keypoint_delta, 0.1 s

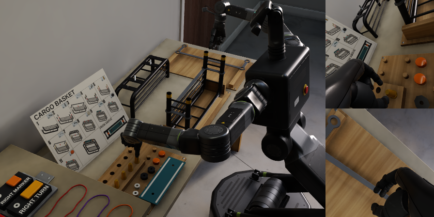R 278 1078 2024, -36 63 -69, 29 78 56, 19, tips 15 30 124, 24 64 126, 6 64 125, -10 41 66, -21 39 59. L -104 1094 1170, 0 100 0, 21 0 -98, 14, tips 15 -27 124, 15 -67 126, 6 -43 74, -10 -41 66, -21 -39 60. Base. Camera 1180, 0 60 80, 100 0 0

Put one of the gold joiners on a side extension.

R500500500501503502499496497t500500500i500500500r500500500l499500499 L500528500499500507502500494t500496500i500507500m500500500r500500499l500500500 B500500500
